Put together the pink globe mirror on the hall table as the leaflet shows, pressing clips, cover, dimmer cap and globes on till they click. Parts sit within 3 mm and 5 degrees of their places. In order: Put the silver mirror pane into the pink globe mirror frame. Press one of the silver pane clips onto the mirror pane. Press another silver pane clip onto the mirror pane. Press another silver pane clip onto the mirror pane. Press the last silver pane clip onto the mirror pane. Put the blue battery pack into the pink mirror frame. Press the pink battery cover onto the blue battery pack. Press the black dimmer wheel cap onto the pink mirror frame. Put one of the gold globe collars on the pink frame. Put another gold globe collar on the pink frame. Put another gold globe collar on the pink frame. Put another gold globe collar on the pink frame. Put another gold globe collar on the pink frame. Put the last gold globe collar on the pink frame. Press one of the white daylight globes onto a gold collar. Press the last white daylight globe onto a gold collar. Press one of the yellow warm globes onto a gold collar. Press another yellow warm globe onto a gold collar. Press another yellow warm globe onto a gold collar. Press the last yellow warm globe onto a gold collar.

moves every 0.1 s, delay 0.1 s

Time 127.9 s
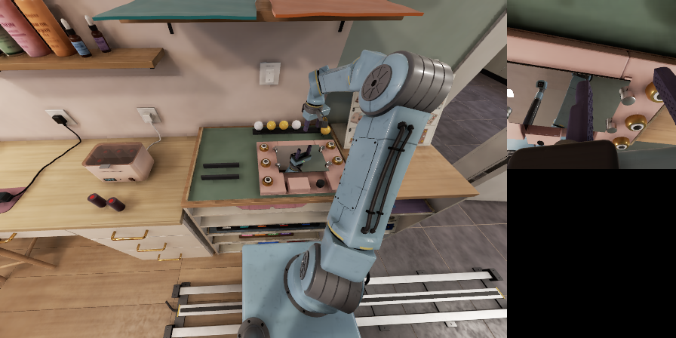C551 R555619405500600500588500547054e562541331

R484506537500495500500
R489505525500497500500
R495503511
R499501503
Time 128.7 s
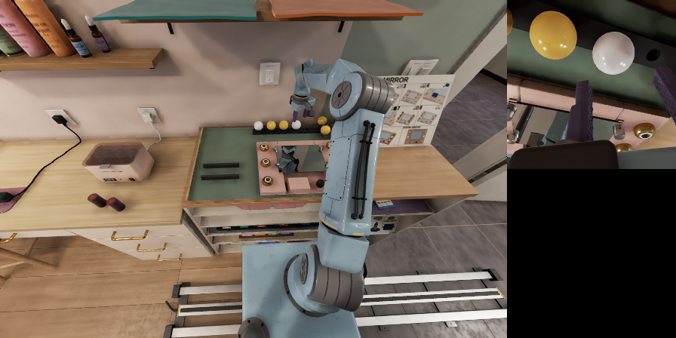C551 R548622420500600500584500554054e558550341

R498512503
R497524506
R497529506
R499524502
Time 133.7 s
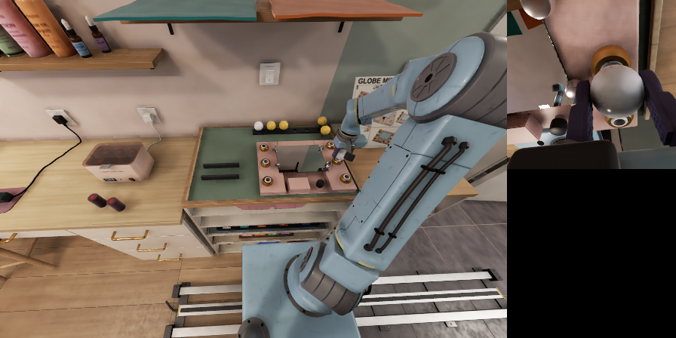C551 R582627368500600501600500504041e568525304

R500505500
R500502500
R500501500
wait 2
R500501500500500500514
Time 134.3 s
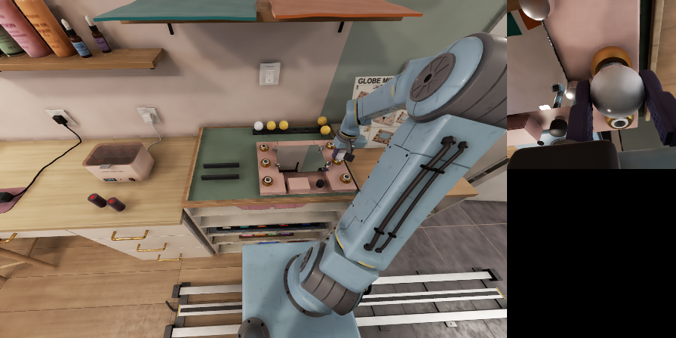C551 R582627368500600501600500504041e568525305

R500501500500500500506
hold
hold
hold
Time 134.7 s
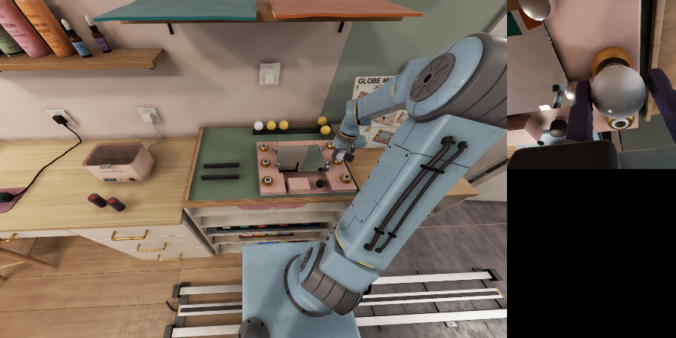C551 R582627368500600501600500504047e568525305

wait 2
R499499500
R498493500
R498480500
R492472504500499500506
R476475514500496500500
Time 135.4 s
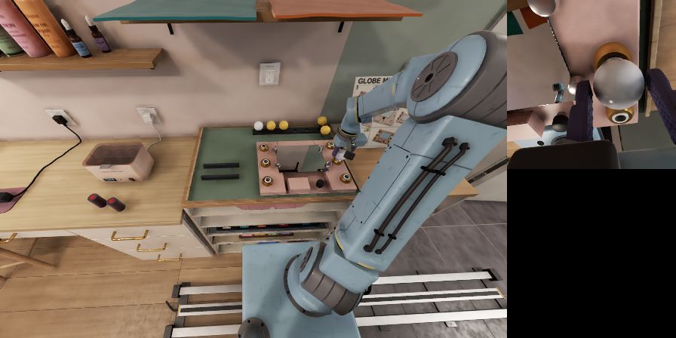C551 R582623368500600501600500504047e566524303

R460482525500492500500
R453492530500491500500
R451497531500491500500
R449499532500490500500
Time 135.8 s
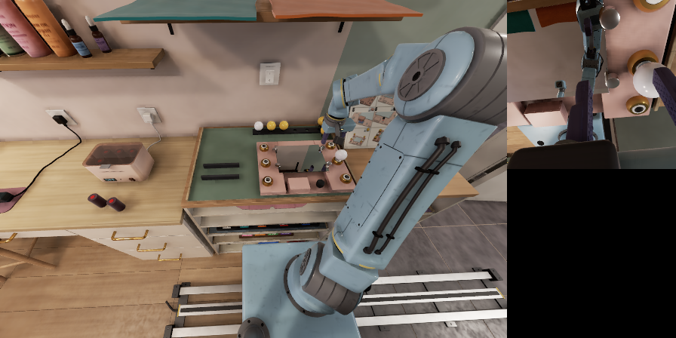C551 R564615379500600501599499515053e560525308

R450500531500490501500
R450500531500490501500
R449500531500491500500
R450500531500491500500
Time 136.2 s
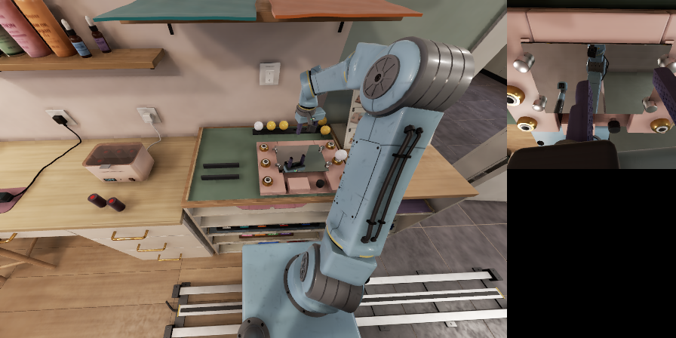C551 R545615391500600500596500529053e556530317

R449502532500490500500e484523533
R450503532500490501500
R451505532500491501500
R452507530500492500500
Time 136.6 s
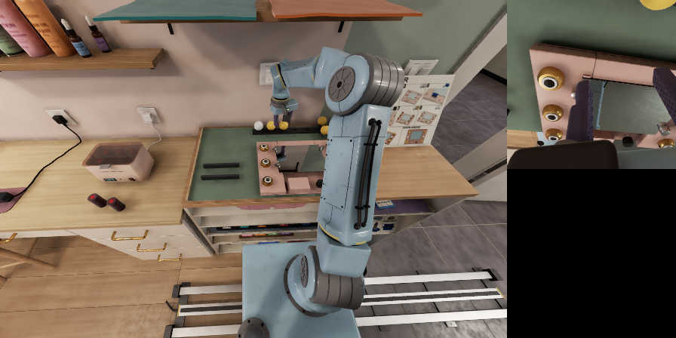C551 R522615405500600500591500543053e548539331

R457510527500493500500
R468514520501494501500
R481514512
R493507505500499500500
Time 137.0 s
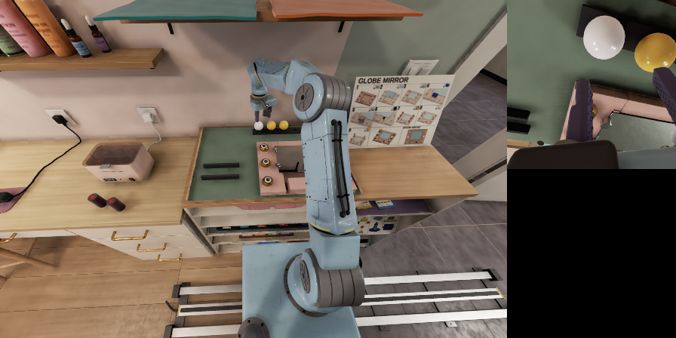C551 R504620416500600500585500553053e537552343

hold
hold
hold
R500500500
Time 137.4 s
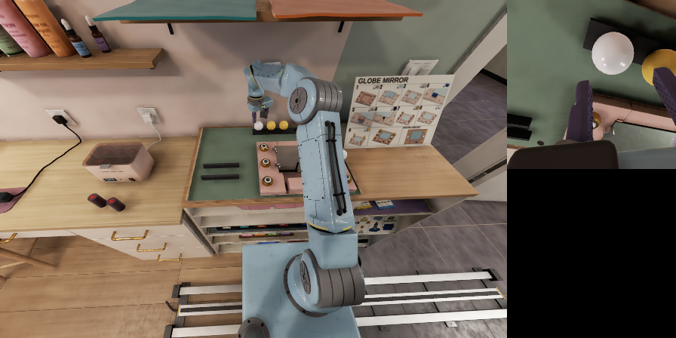C551 R502622418500600500585500553053e535554345

hold
R498510502
R497522505
R497528505
R498525503
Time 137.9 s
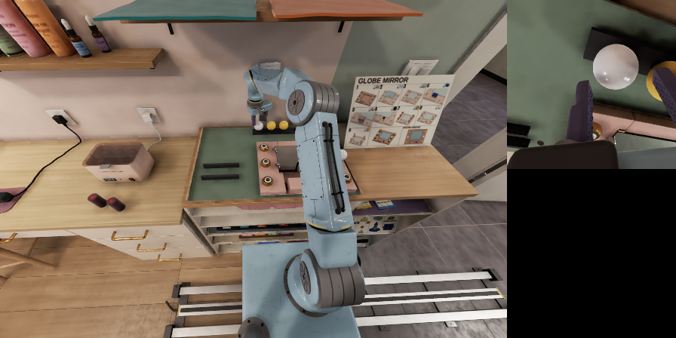C551 R501628419500600500585500553053e535556346

R500516501
R502506502
R502501501
hold
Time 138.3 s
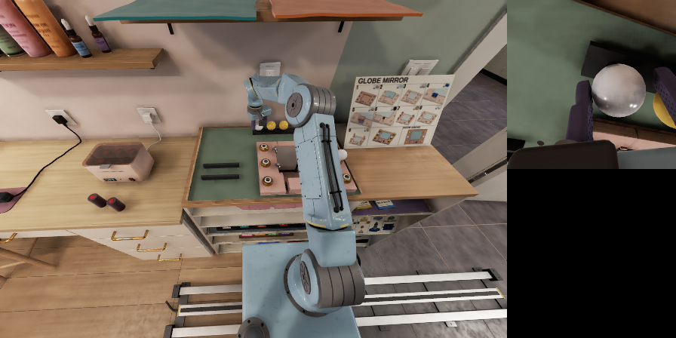C551 R501634420500600500585500553053e534559349

R500500500500500500460
R500500500500500500460
R500500500500500500460
R500500500500500500490
